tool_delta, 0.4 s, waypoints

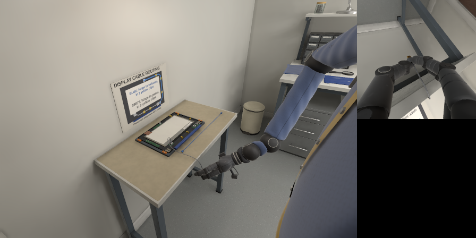R 80 730 648, -85 53 2, -33 -51 -79, 13, tips 0 -16 179, 15 -2 168, -15 40 178. Base. Camera 1468, -3 52 85, 100 5 0

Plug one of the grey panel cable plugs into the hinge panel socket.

R404556392484502493487t500507498i500490493m500500500 B500500500
